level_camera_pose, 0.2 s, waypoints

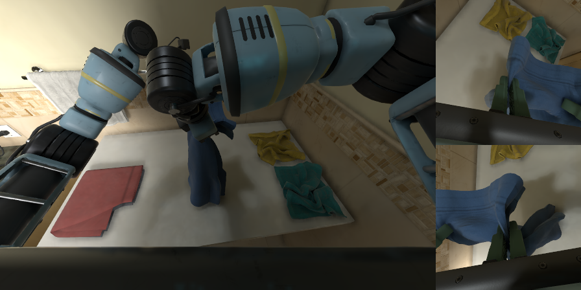R -25 264 320, 20 83 51, 42 40 -81, 6. L -69 246 451, 58 81 12, 39 -15 -91, 6. Base. Head 0 46. Camera 1416, 0 72 70, 100 0 0
R494566330520583551542540419006 L483561363558581512539485409006 B500500500 E500500

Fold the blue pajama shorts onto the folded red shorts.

R499561330521580555542544420004 L488555362558580516539489409007
